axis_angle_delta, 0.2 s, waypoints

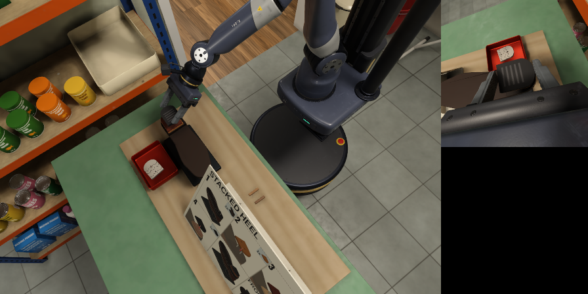R 582 -169 201, 74 -5 -67, -7 -100 0, 65. Base. Camera 678 329 955, -18 -36 -92, -78 62 -9

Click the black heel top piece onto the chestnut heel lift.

position: 0.7 0.0 -0.8; rotation: -0.62 -0.78 0.04 0.8; gripper: 3.1
base: 0.0 0.1 0.0
